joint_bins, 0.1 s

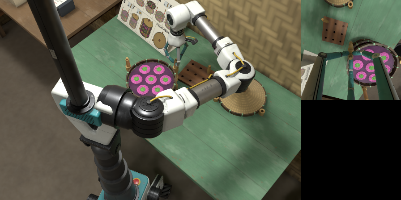R joints 76 39 -77 93 -101 94 82, 527 -124 220, 0 0 -100, -86 50 0, 13, tips 0 -13 198, 10 6 199, -12 7 199. Torso joints 457. Base. Camera -448 -456 1494, 48 24 -84, 38 -92 -5

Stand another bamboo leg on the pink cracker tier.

128 128 128 128 128 128 128 0 128 126 129 132 130 130 124 130 129 128 128 128 128
